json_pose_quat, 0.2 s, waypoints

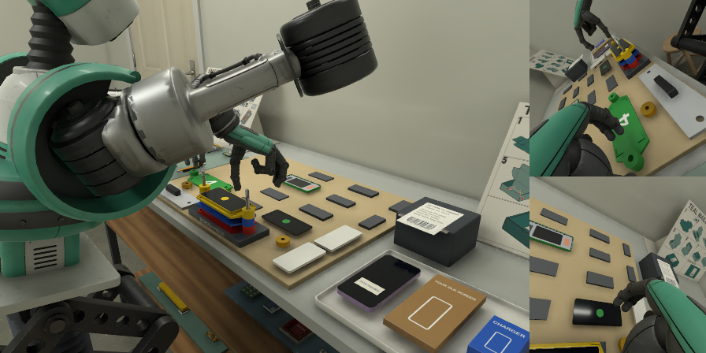R 395 -94 123, 1 -1 -100, 89 -46 1, 69, tips 15 5 125, 24 89 126, 6 89 125, -10 40 66, -21 39 59. L 453 291 58, 0 -17 -99, 1 98 -17, 51, tips 15 -14 125, 24 -80 126, 6 -80 125, -10 -40 66, -21 -39 60. Base. Camera -77 -699 437, 59 72 -37, 77 -64 -3
{"right": {"position": [0.395, -0.094, 0.123], "rotation": [0.006, 0.855, 0.518, 0.000], "gripper": 0.069, "thumb": [0.015, 0.005, 0.125], "index": [0.024, 0.089, 0.126], "middle": [0.006, 0.089, 0.125], "ring": [-0.010, 0.040, 0.066], "little": [-0.021, 0.039, 0.059]}, "left": {"position": [0.453, 0.291, 0.058], "rotation": [0.001, 0.006, 0.996, -0.086], "gripper": 0.051, "thumb": [0.015, -0.014, 0.125], "index": [0.024, -0.080, 0.126], "middle": [0.006, -0.080, 0.125], "ring": [-0.010, -0.040, 0.066], "little": [-0.021, -0.039, 0.060]}, "base": [0.000, 0.000, 0.000]}

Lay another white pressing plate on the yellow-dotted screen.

{"right": {"position": [0.408, -0.118, 0.117], "rotation": [0.006, 0.895, 0.446, -0.001], "gripper": 0.070, "index": [0.024, 0.089, 0.125], "little": [-0.021, 0.039, 0.060]}, "left": {"thumb": [0.015, -0.014, 0.124], "index": [0.024, -0.080, 0.125], "middle": [0.006, -0.079, 0.125], "ring": [-0.010, -0.040, 0.065], "little": [-0.021, -0.039, 0.059]}}
